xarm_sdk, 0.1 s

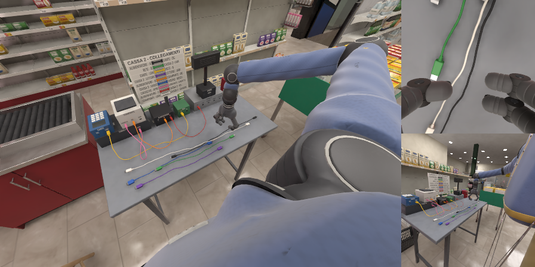R 554 -572 81, 4 -9 -100, 97 24 2, 36, tips 0 -30 159, 15 29 160, -15 28 160. Base. Head -36 50. Camera 117 -55 785, 52 -38 -77, -59 -81 0
arm.set_servo_cartesian([553.6, -572.1, 80.8, 179.0, 5.5, 103.6])
arm.set_gripper_position(203)
arm.move_thumb(0.0, -30.2, 158.6)
arm.move_index(15.2, 28.8, 160.0)
arm.move_middle(-15.2, 28.4, 160.0)
base.move(0.0, 0.0, 0.0)
head.move(-36.1, 49.7)

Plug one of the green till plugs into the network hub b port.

arm.set_servo_cartesian([516.0, -577.9, 70.2, 179.7, 5.5, 90.7])
arm.set_gripper_position(202)
arm.move_thumb(0.0, -30.7, 158.6)
arm.move_index(15.2, 28.9, 159.9)
arm.move_middle(-15.2, 29.1, 160.0)
